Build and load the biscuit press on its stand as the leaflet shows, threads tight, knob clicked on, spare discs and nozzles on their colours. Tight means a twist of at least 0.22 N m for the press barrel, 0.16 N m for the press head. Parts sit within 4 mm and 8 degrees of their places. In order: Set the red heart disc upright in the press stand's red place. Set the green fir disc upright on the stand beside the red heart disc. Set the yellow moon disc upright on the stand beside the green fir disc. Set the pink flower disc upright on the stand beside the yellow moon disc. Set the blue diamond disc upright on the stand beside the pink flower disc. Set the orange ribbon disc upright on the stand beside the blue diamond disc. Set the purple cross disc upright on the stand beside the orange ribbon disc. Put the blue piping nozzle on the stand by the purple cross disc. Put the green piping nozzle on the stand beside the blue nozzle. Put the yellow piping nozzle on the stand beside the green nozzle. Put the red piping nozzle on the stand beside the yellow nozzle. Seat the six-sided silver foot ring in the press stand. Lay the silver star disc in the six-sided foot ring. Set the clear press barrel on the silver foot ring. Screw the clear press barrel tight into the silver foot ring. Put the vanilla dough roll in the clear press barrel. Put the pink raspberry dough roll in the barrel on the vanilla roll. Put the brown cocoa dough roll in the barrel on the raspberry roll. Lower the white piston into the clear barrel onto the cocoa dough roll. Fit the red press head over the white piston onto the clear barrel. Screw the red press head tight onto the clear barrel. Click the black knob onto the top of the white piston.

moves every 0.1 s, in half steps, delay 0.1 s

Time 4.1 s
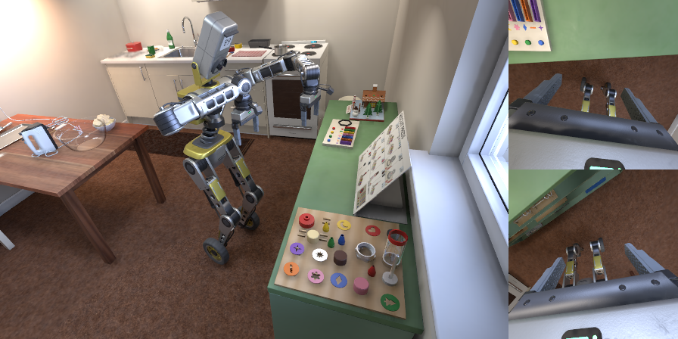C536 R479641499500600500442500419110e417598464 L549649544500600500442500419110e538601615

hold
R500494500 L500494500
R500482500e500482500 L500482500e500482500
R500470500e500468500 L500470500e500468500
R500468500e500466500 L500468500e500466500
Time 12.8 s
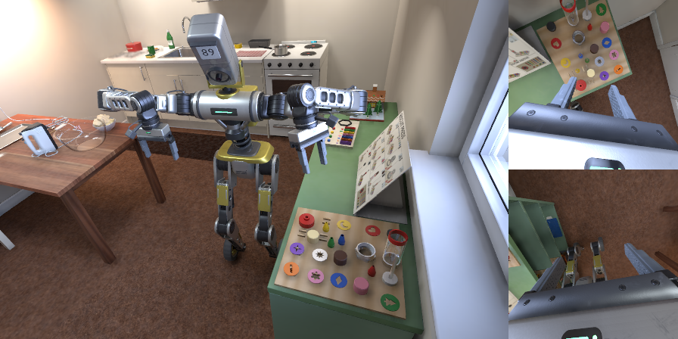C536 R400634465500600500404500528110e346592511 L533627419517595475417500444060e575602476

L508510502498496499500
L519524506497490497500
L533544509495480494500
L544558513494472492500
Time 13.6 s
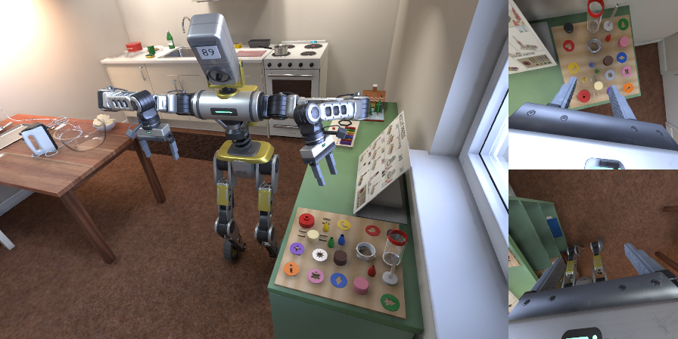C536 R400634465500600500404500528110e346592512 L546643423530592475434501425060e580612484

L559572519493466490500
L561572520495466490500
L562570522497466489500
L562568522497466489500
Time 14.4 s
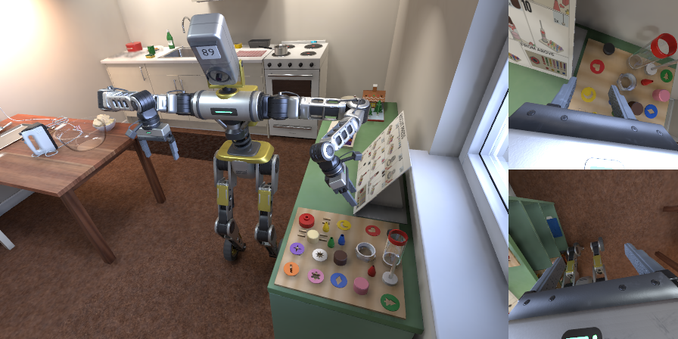C536 R400634465500600500404500528110e346592512 L572673432553584489479500402060e585620496

L519522507499490498500
L510510503500494500500
hold
hold
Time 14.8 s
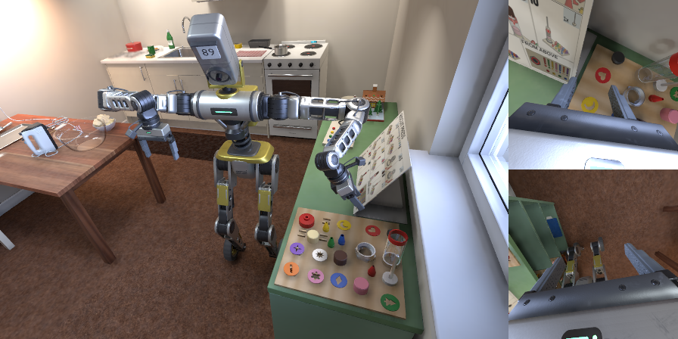C536 R400634465500600500404500528110e346592512 L577679434557582494489500401060e585620496

hold
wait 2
L505508497
L511516491
L520530483
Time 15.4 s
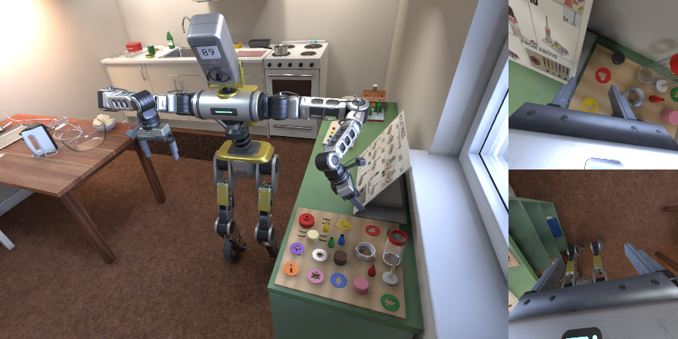C536 R400634465500600500404500528110e346592512 L577679433557582494489500401060e585620496

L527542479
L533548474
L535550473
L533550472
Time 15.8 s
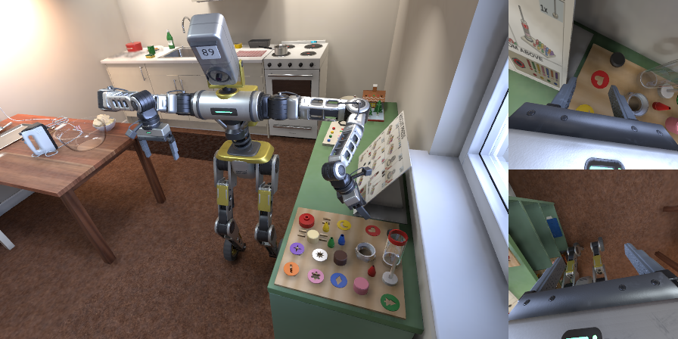C536 R400634465500600500404500528110e346592512 L583687429557582494489500401060e584620493

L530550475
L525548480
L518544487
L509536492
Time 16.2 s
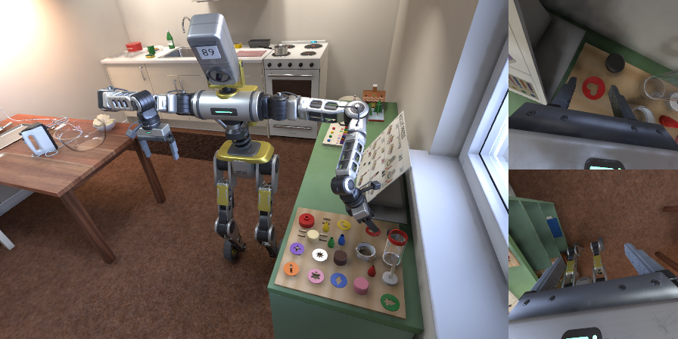C536 R400634465500600500404500528110e346592512 L589698424557582494489500401060e582620486

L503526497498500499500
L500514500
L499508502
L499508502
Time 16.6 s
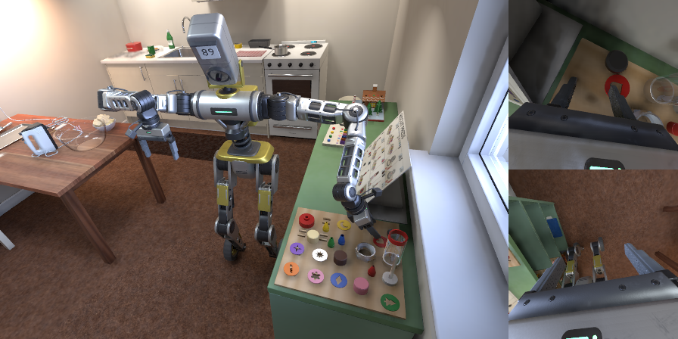C536 R400634465500600500404500528110e346592512 L591704422557582493489499401060e580620483

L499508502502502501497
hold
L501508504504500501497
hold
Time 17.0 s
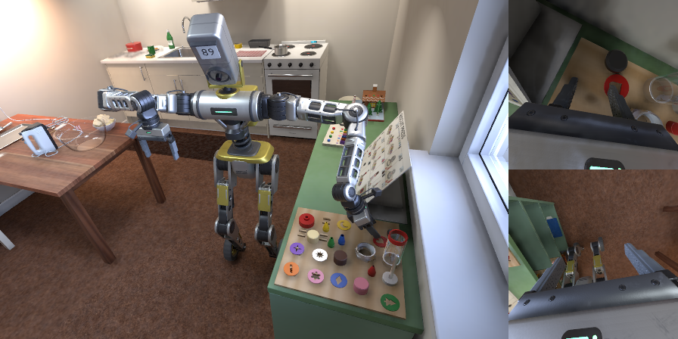C536 R400634465500600500404500528110e346592512 L591704422558581492489498401057e580620483

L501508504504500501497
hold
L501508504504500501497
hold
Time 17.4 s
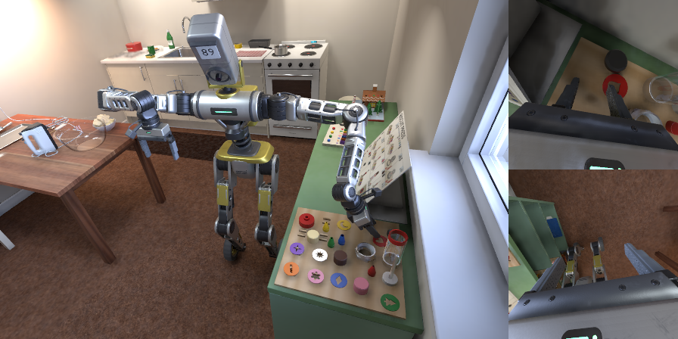C536 R400634465500600500404500528110e346592512 L590704422557582492489498401051e580620483

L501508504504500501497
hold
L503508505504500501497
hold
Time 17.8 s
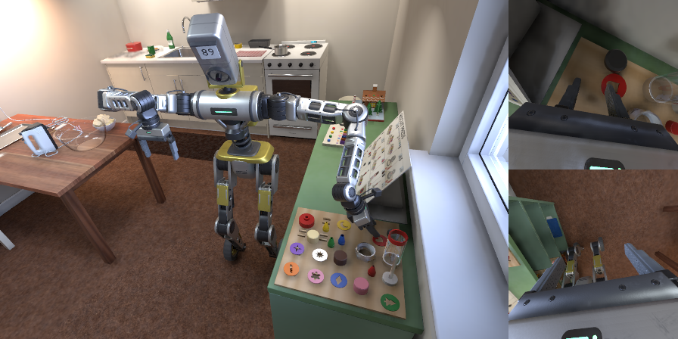C536 R400634465500600500404500528110e346592512 L590704422557582492489498401045e580620483

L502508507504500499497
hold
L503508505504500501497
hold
